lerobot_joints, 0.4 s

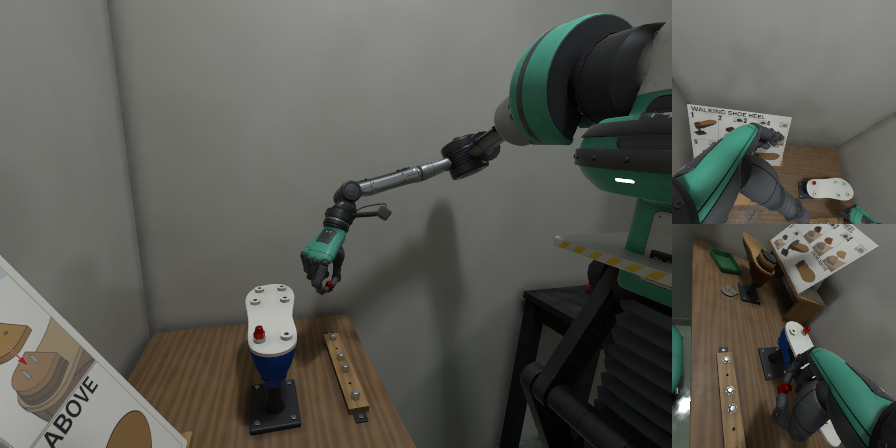R joints -17 65 0 101 89 -49 -47, 378 -370 185, -1 -2 -100, 70 72 -2, 5, tips 18 32 107, 18 60 108, 7 45 64, -10 42 57, -22 41 52. L joints 71 18 -25 100 57 -106 85, 498 30 646, -4 -73 -68, -93 -23 29, 96, tips 15 12 123, 21 -106 124, 4 -106 125, -13 -107 122, -28 -104 102. Torso joints 429. Base. Camera 514 261 494, -23 -94 -24, -97 23 2
{"right_j1.pos": -17.4, "right_j2.pos": 65.3, "right_j3.pos": -0.4, "right_j4.pos": 101.4, "right_j5.pos": 88.6, "right_j6.pos": -49.3, "right_j7.pos": -47.4, "right_grip.pos": 5, "right_thumb_x.pos": 18.0, "right_thumb_y.pos": 32.0, "right_thumb_z.pos": 106.6, "right_index_x.pos": 18.3, "right_index_y.pos": 59.7, "right_index_z.pos": 107.8, "right_middle_x.pos": 6.7, "right_middle_y.pos": 44.8, "right_middle_z.pos": 63.9, "right_ring_x.pos": -9.9, "right_ring_y.pos": 41.6, "right_ring_z.pos": 57.5, "right_little_x.pos": -21.8, "right_little_y.pos": 40.8, "right_little_z.pos": 52.3, "left_j1.pos": 70.7, "left_j2.pos": 17.9, "left_j3.pos": -25.0, "left_j4.pos": 99.6, "left_j5.pos": 56.7, "left_j6.pos": -105.5, "left_j7.pos": 85.4, "left_grip.pos": 100, "left_thumb_x.pos": 15.0, "left_thumb_y.pos": 12.0, "left_thumb_z.pos": 123.1, "left_index_x.pos": 21.1, "left_index_y.pos": -105.6, "left_index_z.pos": 124.2, "left_middle_x.pos": 3.9, "left_middle_y.pos": -106.2, "left_middle_z.pos": 125.3, "left_ring_x.pos": -12.6, "left_ring_y.pos": -106.9, "left_ring_z.pos": 121.5, "left_little_x.pos": -28.1, "left_little_y.pos": -104.4, "left_little_z.pos": 102.2, "t1.pos": 428.6, "forward.pos": 0.0, "left.pos": 0.0, "turn_left.pos": 0.0}

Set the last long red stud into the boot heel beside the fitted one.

{"right_j1.pos": 21.9, "right_j2.pos": 51.7, "right_j3.pos": -23.6, "right_j4.pos": 81.0, "right_j5.pos": 91.3, "right_j6.pos": -84.7, "right_j7.pos": -86.2, "right_grip.pos": 0, "right_thumb_x.pos": 17.9, "right_thumb_y.pos": 34.7, "right_thumb_z.pos": 105.2, "right_index_x.pos": 19.1, "right_index_y.pos": 55.0, "right_index_z.pos": 105.5, "right_middle_x.pos": 6.7, "right_middle_y.pos": 44.8, "right_middle_z.pos": 63.9, "right_ring_x.pos": -10.1, "right_ring_y.pos": 40.9, "right_ring_z.pos": 58.1, "right_little_x.pos": -21.4, "right_little_y.pos": 40.8, "right_little_z.pos": 52.3, "left_j1.pos": 70.6, "left_j2.pos": 18.0, "left_j3.pos": -24.9, "left_j4.pos": 99.5, "left_j5.pos": 56.8, "left_j6.pos": -105.5, "left_j7.pos": 85.2, "left_grip.pos": 100, "left_thumb_x.pos": 15.0, "left_thumb_y.pos": 12.0, "left_thumb_z.pos": 123.1, "left_index_x.pos": 21.1, "left_index_y.pos": -105.6, "left_index_z.pos": 124.2, "left_middle_x.pos": 3.9, "left_middle_y.pos": -106.2, "left_middle_z.pos": 125.3, "left_ring_x.pos": -12.6, "left_ring_y.pos": -106.9, "left_ring_z.pos": 121.5, "left_little_x.pos": -28.1, "left_little_y.pos": -104.4, "left_little_z.pos": 102.2, "t1.pos": 428.1, "forward.pos": -0.1, "left.pos": -0.1, "turn_left.pos": 0.0}
